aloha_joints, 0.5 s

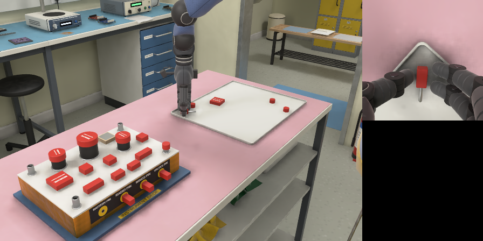R joints 95 34 -137 79 -47 12 -168, 851 -378 26, -1 0 -100, 59 -81 0, 24, tips 0 -24 176, 15 23 178, -15 23 178. Torso joints 900. Base. Camera 108 608 616, 54 -70 -46, -79 -61 0
[1.665, 0.588, -2.395, 1.374, -0.827, 0.213, -2.937, 0.16, 0.000, -0.024, 0.176, 0.015, 0.023, 0.178, -0.015, 0.023, 0.178, 0.900, 0.000, 0.000, 0.000]

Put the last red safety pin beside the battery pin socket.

[1.664, 0.588, -2.395, 1.373, -0.827, 0.213, -2.939, 0.10, 0.000, -0.018, 0.176, 0.015, 0.018, 0.178, -0.015, 0.019, 0.178, 0.900, 0.000, 0.000, 0.000]
